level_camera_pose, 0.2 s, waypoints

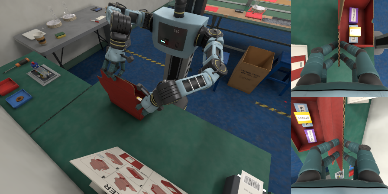R -153 421 457, -26 91 -33, -54 -42 -73, 0, tips 19 -6 127, 19 7 127, -19 7 128, -19 -6 126. L -18 521 359, -42 85 33, 58 -3 81, 0, tips 19 6 131, 19 -7 131, -19 -7 131, -19 7 131. Base. Camera 1489, -1 78 63, 100 1 0
R462605364474591467446458427000t500500500i500500500m500500500r500500500 L495630340458585533558497581000t500500500i500500500m500500500r500500500 B500500500

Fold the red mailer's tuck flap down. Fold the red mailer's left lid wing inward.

R463606367461575447455434440000t500522487i500468476m500466474r500531476 L496630340458585532558498581000t500471479i500542463m500541464r500460465
